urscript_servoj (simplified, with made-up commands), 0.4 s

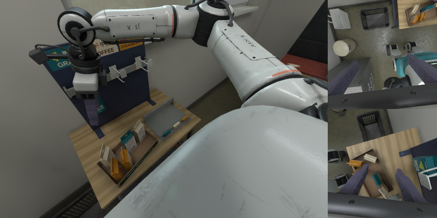R joints 104 33 -96 96 -77 77 -2, 497 -78 299, 11 22 -97, 90 -43 0, 72. L joints 8 147 35 90 -24 115 -148, 257 270 626, 0 0 -100, 0 -100 0, 128. Torso joints 390. Base. Head -44 47. Camera 128 -55 619, 50 -47 -73, -69 -72 0
right: servoj([1.8221, 0.5711, -1.6711, 1.6710, -1.3502, 1.3360, -0.0383])
right: rq_move(111)
left: servoj([0.1434, 2.5604, 0.6062, 1.5703, -0.4155, 2.0113, -2.5863])
left: rq_move(0)
set_torso([0.390])
set_base([0.000, 0.000, 0.0000])
set_head([-0.7599, 0.8158])

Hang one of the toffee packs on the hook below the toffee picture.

right: servoj([1.7306, 0.4632, -1.6009, 1.4973, -1.2660, 1.4821, -0.8825])
left: servoj([0.1440, 2.5591, 0.6055, 1.5728, -0.4160, 2.0099, -2.5856])
set_base([0.000, 0.000, -0.0005])
